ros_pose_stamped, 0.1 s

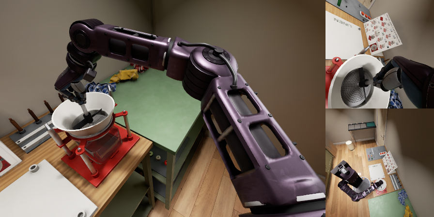R 529 137 257, 14 -5 -99, 10 99 -3, 0, tips 13 30 105, 19 36 103, 4 47 105, -9 36 47, -18 35 43. Base. Head -14 41. Camera 134 -21 529, 73 -18 -66, -24 -97 0
pose: {position: {x: 0.5292, y: 0.1366, z: 0.2574}, orientation: {x: 0.046, y: 0.996, z: -0.021, w: 0.073}}
gripper: {position: 0.0000}
thumb: {thumb_x: 0.0125, thumb_y: 0.0295, thumb_z: 0.1046}
index: {index_x: 0.0186, index_y: 0.0359, index_z: 0.1032}
middle: {middle_x: 0.0040, middle_y: 0.0469, middle_z: 0.1054}
ring: {ring_x: -0.0088, ring_y: 0.0356, ring_z: 0.0473}
little: {little_x: -0.0182, little_y: 0.0348, little_z: 0.0426}
base: {forward: 0.0000, left: 0.0000, turn_left: 0.000}
head: {pan: -0.244, tilt: 0.715}

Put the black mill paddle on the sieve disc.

pose: {position: {x: 0.5296, y: 0.1359, z: 0.2489}, orientation: {x: 0.046, y: 0.996, z: -0.021, w: 0.075}}
thumb: {thumb_x: 0.0132, thumb_y: 0.0448, thumb_z: 0.0995}
index: {index_x: 0.0181, index_y: 0.0349, index_z: 0.1022}
middle: {middle_x: 0.0048, middle_y: 0.0356, middle_z: 0.0993}
ring: {ring_x: -0.0085, ring_y: 0.0354, ring_z: 0.0472}
little: {little_x: -0.0179, little_y: 0.0349, little_z: 0.0425}
base: {forward: 0.0000, left: 0.0001, turn_left: 0.000}
